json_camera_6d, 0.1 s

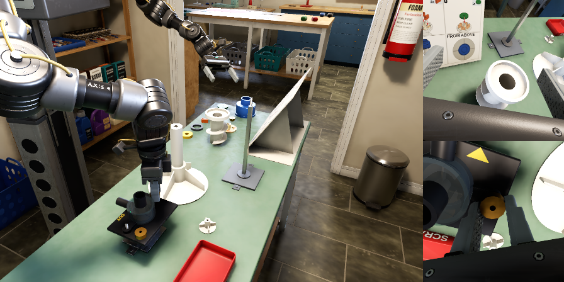R -149 139 764, -3 86 51, -10 -51 86, 27. L 53 -256 1172, 41 78 -48, -83 10 -54, 110. Base. Camera 1356, 2 -86 -51
{"right": {"position": [-0.149, 0.139, 0.764], "rotation": [-0.995, 0.027, -0.096, -0.096, -0.507, 0.857], "gripper": 0.027}, "left": {"position": [0.053, -0.256, 1.172], "rotation": [0.372, -0.624, -0.687, -0.835, 0.099, -0.542], "gripper": 0.110}, "base": [0.000, 0.000, 0.000]}

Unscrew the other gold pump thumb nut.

{"right": {"position": [-0.149, 0.139, 0.765], "rotation": [-0.922, 0.175, -0.345, -0.385, -0.476, 0.791], "gripper": 0.014}, "left": {"position": [0.053, -0.256, 1.172], "rotation": [0.372, -0.624, -0.687, -0.835, 0.099, -0.542], "gripper": 0.110}, "base": [0.000, 0.000, 0.000]}
